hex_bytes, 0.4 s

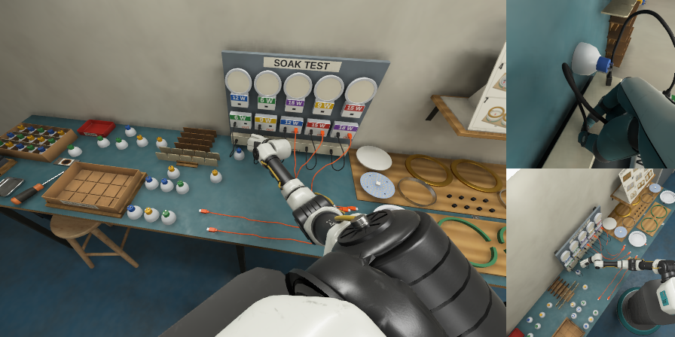R 26 663 704, 18 56 81, -98 8 16, 0, tips 15 37 124, 16 57 125, 7 44 66, -10 41 58, -21 41 52. Base. Head -36 50. Camera 717, 0 76 64, 100 0 0

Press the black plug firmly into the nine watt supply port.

7CD7E4837800800800FFF80080080080080080080180F7E67F480C7F77FE8067F27FC803801800800
